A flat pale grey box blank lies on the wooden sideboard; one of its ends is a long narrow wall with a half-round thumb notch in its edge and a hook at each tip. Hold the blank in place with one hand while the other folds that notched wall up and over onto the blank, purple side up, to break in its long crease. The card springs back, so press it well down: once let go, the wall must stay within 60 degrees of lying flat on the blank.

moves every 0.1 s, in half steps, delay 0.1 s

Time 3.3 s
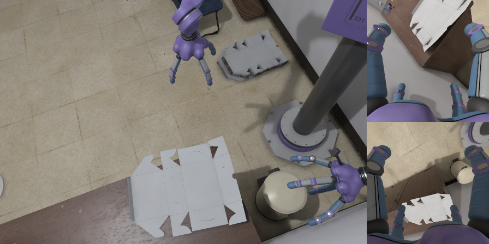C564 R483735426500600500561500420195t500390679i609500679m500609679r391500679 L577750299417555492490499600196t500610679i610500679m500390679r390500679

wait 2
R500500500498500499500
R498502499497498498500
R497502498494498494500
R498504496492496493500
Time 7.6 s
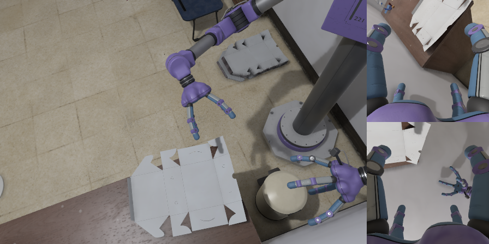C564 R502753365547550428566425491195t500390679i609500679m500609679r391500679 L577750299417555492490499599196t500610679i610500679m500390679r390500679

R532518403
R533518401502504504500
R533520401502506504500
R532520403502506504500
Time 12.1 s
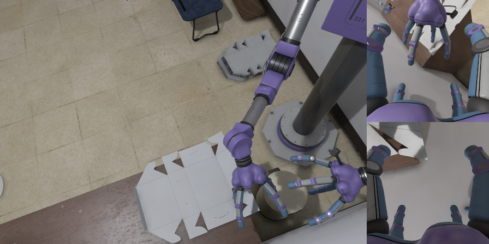C564 R540775289527559424567432471195t500390678i609500679m500609679r391500679 L577750299417555492490499600196t500610679i610500679m500390679r390500679

R400478538505512507500
R399486539505512507500t500501500 L497502501502500501500
R399494539505514507500 L486510504502502508500
R398500538507514508500 L472518512500504516500
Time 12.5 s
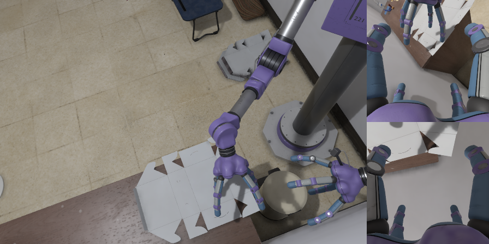C564 R519770297517564425568437462195t500390679i609500679m500609679r391500679 L577750299416554493491499600196t500610679i610500679m500390679r390500679

R399504537507512508500 L456532521500506525500
R399508537507512508500 L443540527498508531500
R399514537507512508500 L438548529499510534500
R399516537507514508500 L438550529501510535500
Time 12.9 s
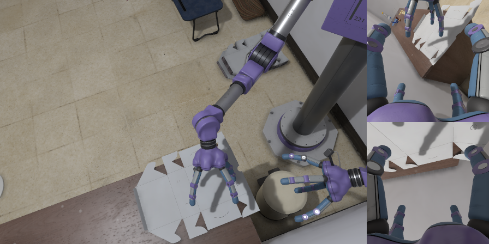C564 R497771305506568427567443453195t500391679i609500679m500609679r391500679 L568755303408540497496498600196t500610679i610500679m500390679r390500679

R401520536506514510500 L440550525501508535500
R402524534507514511500 L441550522501508535500
R407528530507516511500 L450546515500506532500
R419530525507516508500 L458540509499504530500
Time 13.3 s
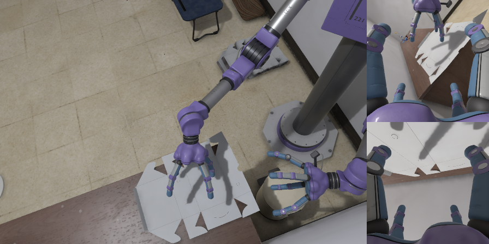C564 R475775313495571430566450444195t500391679i609500679m500609679r391500679 L555765309401516504504497600196t500610679i610500679m500390679r390500679

R437528522507514508500 L470532504498504524500
R454524513505512507500 L479522500499502518500
R478516506 L490510497
R495506501
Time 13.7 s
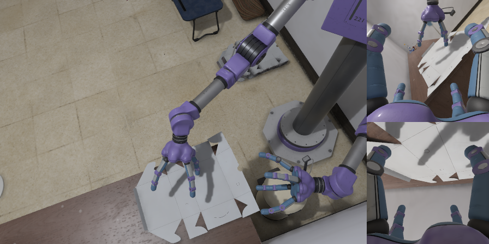C564 R461781317484573434563456436195t500391679i609500679m500609679r391500679 L548771310400498507507499600196t500610679i610500679m500390679r390500679

L500500500
R501500498502500501500
hold
hold
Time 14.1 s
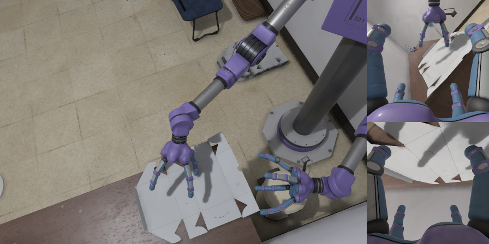C564 R460782318483574434563457435195t500391679i609500679m500609679r391500679 L548772310400498507507499600196t500610679i610500679m500390679r390500679

R500510500 L482500499500498500500
R500520500502502501500 L464500498498496499500
R500524500 L453500498
R500520500 L457502499497496501500
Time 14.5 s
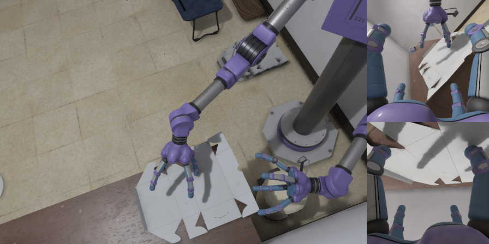C564 R460784318483574435563457435195t500391679i609500679m500609679r391500679 L544772310400498506506499600196t500610679i610500679m500390679r390500679

R500512500 L477492503492496514500
R500512500499500502500 L495480509487496527500
L501478507484496532500
Ri502498500 L493478505485494531500
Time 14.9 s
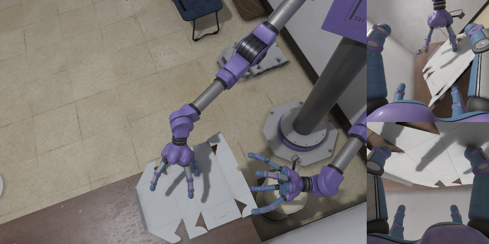C564 R460786318483575436562457434195t500391679i608502679m500609679r391500679 L539770310401488504503505600196t500610679i610500679m500390679r390500679

Ri503497499 L478486499489494524500
L466492495494494515500
L453498489497494501500
Ri503496499 L444506489501494489500
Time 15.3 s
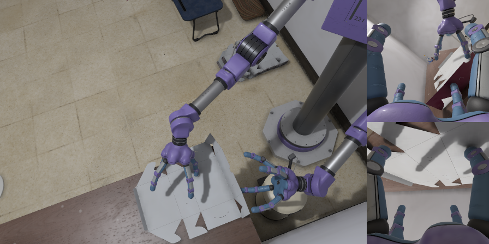C564 R460786318483575436562457434195t500391679i608502679m500609679r391500679 L535766310404472501497514599196t500610679i610500679m500390679r390500679

Ri504496499 L441512487506494478500
L442522488508496470500
L451526488510496466500
Ri504496498 L459526488511498465500
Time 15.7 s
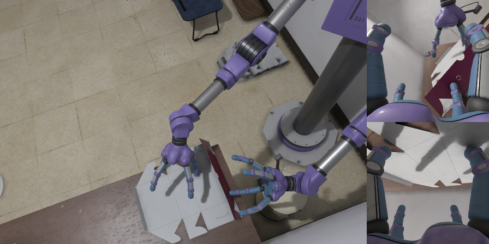C564 R460786318483575436562457434195t500391679i608501680m500609679r391500679 L523768308401484497495512599196t500610679i610500679m500390679r391500679

Ri504496498 L472528493507496472500
Ri505496498 L487522495
Ri505495498 L496518500500496496500r497500499
Lr496500498
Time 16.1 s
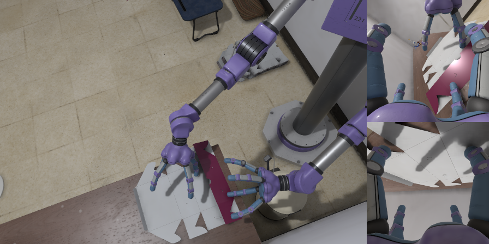C564 R460786318483575435562457434195t500391679i609501679m500609679r391500679 L517774306400502494495508600196t500610679i610500679m500390679r393500680

Ri505495498 L500504500r495500498
Lr494500498
Lr493500498
Ri506496498 L505490499502504501500r492500497
L515474495503510502500
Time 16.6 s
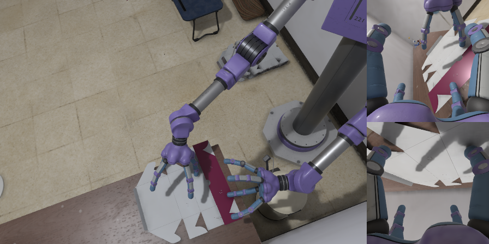C564 R460786317483574435562457434195t500391679i609500679m500609679r391500679 L517774306400503493494508600196t500610679i610500679m500390679r393500680

R501502503 L527462493502510504500
R501488507498498503500 L537456491502508504500r501500501
R500474512496498502500 L543458492503506502500r503500501
R503458523i500501500 L547458490502504501500
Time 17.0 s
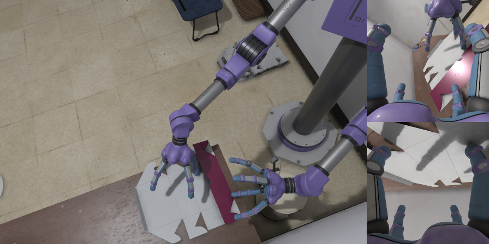C564 R460785318483574435562457435195t500391679i613497678m500609679r391500679 L522768305400502499499506600196t500610679i610500679m500390679r386500677

R508446539496498500500i497503501 L553462488501504503500
R511440554494498499500i496503501 L560464488r501500500
R510440563 L561462486501502503500
R513444562497498498500 L560464488502504501500
